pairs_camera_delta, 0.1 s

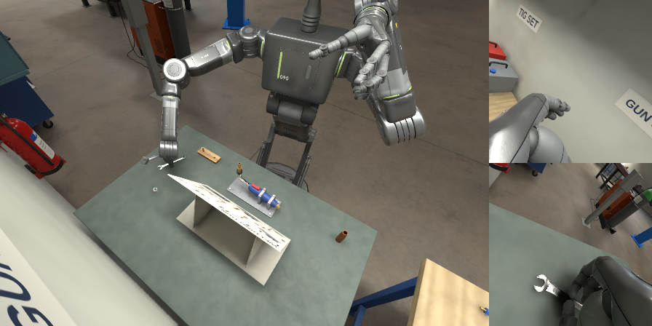R -356 3 1111, 3 62 78, -49 -67 55, 0, tips 18 35 107, 19 55 107, 6 44 64, -10 42 58, -21 41 53. L 166 -172 416, -84 55 -5, -47 -67 57, 96, tips 15 12 123, 21 -106 124, 4 -106 125, -13 -107 122, -28 -104 102. Base. Camera 878, 1 -62 -79

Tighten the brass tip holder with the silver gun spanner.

R: position x=+1 y=+2 z=+2 rotation rx=+0.0 ry=+0.0 rz=-0.1 grip=+1 thumb thumb_x=+0 thumb_y=+1 thumb_z=+0 index index_x=+0 index_y=-1 index_z=-1 middle middle_x=+0 middle_y=+0 middle_z=+1 ring ring_x=+0 ring_y=+0 ring_z=+0 little little_x=+0 little_y=+0 little_z=+0 | L: position x=+0 y=+0 z=+0 rotation rx=+0.1 ry=+0.0 rz=+0.0 thumb thumb_x=+0 thumb_y=+0 thumb_z=+0 | base forward=+0 left=+0 turn_left=+0.0
